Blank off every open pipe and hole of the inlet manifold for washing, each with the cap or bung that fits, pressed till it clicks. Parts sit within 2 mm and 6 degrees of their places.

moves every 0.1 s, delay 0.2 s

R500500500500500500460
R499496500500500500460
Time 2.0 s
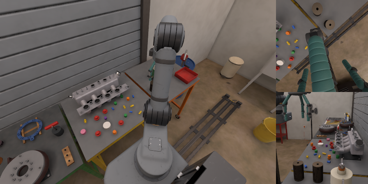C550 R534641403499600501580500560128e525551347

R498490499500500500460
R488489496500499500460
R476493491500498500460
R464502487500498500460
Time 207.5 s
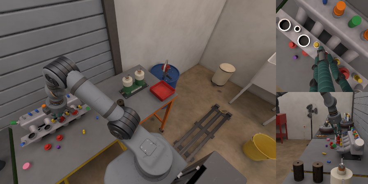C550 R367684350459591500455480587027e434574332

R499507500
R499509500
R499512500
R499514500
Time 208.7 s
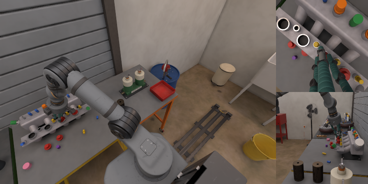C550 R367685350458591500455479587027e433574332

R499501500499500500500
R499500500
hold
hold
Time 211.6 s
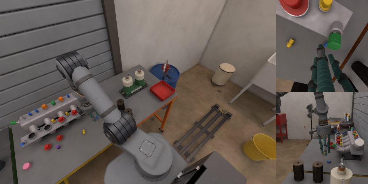C550 R421704362497600507476492597037e439577342

R499504502
hold
hold
R500500500500500500493
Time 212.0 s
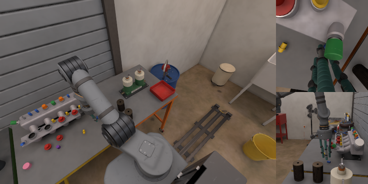C550 R421709363497600508477491597037e437580343

hold
hold
hold
R500501500
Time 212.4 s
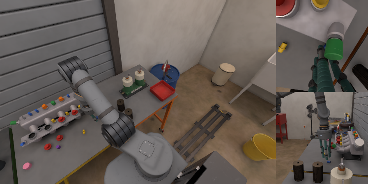C550 R421709363497600508477491597030e437580343

R500505500
R500509501500500499500
R500510501
R499510501
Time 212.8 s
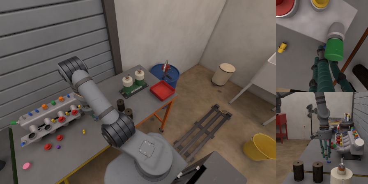C550 R421710363498600508477491597030e436581343

R499510501
R500509501
R500507501
R500504500
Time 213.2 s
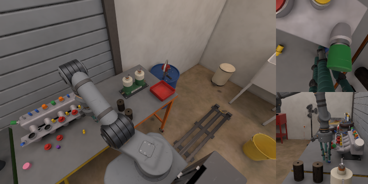C550 R421715364498600508477492597030e435585344

R500502500
hold
hold
R499500501500501500470
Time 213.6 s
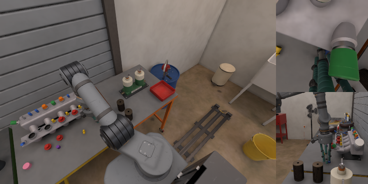C550 R421716364498600508477492597030e435586344

hold
hold
R500500500
hold
